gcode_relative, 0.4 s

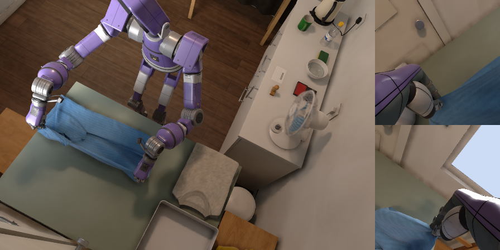R 645 -274 1017, 0 0 -100, 100 0 0, 0, tips 13 42 124, 22 48 125, 2 50 125, -13 47 122. L 617 229 919, 1 0 -100, -100 1 -1, 0, tips 15 -45 121, 16 -59 125, 3 -55 125, -12 -52 122. Base. Camera 957 378 2426, -42 -3 -91, -42 89 16

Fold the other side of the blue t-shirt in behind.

T1 G91 G1 X-9.4 Y0.5 Z-11.1
T2 G91 G1 X3.4 Y0.2 Z-17.0 A-0.1 B-1.1 C0.0 S0.0
